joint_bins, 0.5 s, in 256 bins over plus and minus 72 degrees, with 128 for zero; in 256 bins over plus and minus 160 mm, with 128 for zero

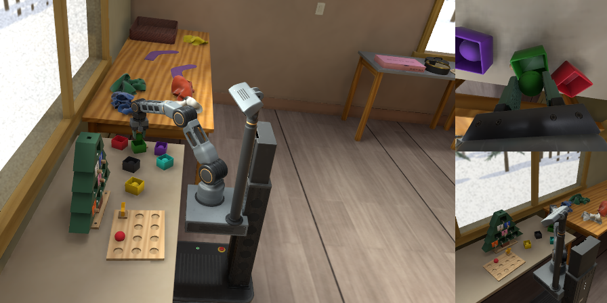R joints 40 37 70 0 72 27, 480 -354 104, 0 0 -100, 92 38 0, 40. Torso joints 393. Base. Camera 221 1678 1261, -11 -85 -51, -99 5 13

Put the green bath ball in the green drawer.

128 131 133 128 120 128 150 128 128 128 128
